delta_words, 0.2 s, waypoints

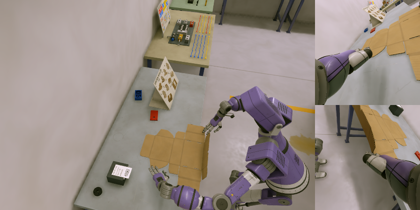R 504 1403 1153, 27 95 14, -85 31 -43, 45, tips 55 91 68, 27 143 97, -6 159 94, -18 145 97. L 39 1382 677, -7 98 16, 36 17 -91, 44, tips 55 -91 68, 27 -144 97, 4 -155 100, -18 -145 97. Base. Camera 2202, 1 71 71, 100 -2 0

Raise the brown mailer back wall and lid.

R right 1 down 1 tipaway 0 open 1t499500500i500501500m513503497r502501499 L right 0 tipaway 0 close 1t500500500i500500500m500500501r500501501 B500500500
